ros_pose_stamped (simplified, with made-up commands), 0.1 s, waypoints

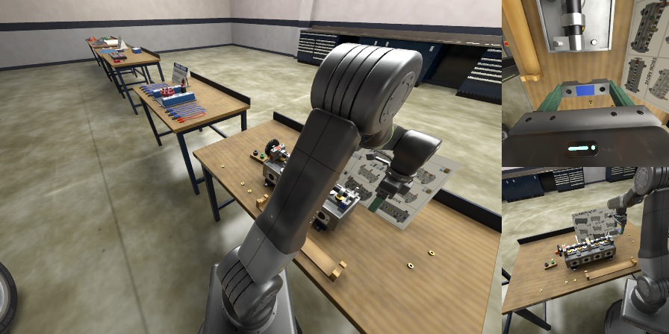R 297 -451 207, 0 0 -100, 65 -76 0, 85. Base. Camera -85 -4 703, 75 -1 -66, -2 -100 0
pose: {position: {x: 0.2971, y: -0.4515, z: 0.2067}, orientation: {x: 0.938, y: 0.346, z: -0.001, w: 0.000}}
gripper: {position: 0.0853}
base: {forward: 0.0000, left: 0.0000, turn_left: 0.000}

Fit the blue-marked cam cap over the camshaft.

pose: {position: {x: 0.3381, y: -0.4023, z: 0.2267}, orientation: {x: 0.941, y: 0.337, z: 0.000, w: -0.002}}
gripper: {position: 0.0753}
base: {forward: 0.0004, left: 0.0002, turn_left: 0.000}
